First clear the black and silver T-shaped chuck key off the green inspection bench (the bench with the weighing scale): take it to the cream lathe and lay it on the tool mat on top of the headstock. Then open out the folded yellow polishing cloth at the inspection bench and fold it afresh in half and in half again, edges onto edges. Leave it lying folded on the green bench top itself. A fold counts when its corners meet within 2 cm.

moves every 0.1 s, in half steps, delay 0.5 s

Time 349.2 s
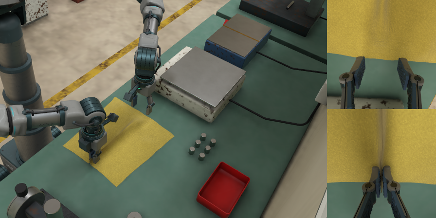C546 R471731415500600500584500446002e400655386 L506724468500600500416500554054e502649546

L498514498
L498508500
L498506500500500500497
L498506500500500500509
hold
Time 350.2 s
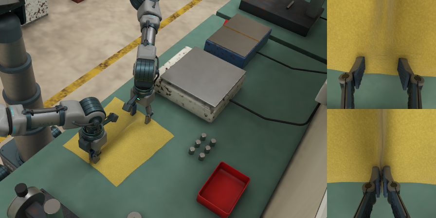C546 R471731415501600500584500446002e400655386 L505733466500600500417500556054e500653542

L496504501498500498505
L496502501498500498492
L498502502500500500500
L500504502500500500497
L498502502
L498502502500500498496
hold
L498502502500500500496
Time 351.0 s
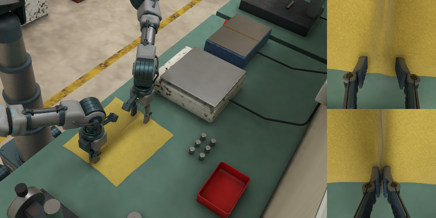C546 R471731415501600500584500446002e400655386 L505732466500600500417500556046e500653542

hold
L500502502500500500497
hold
L498502502500500498494
hold
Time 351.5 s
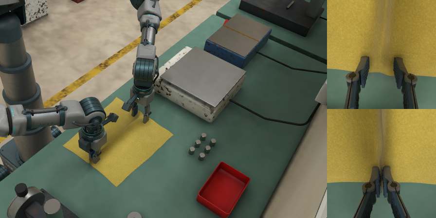C546 R471731415500600500584500446002e400655386 L505732466500600500417500556038e500653542

L498502502500500500494
hold
L500502502500500500491
hold
L498502500500500500493
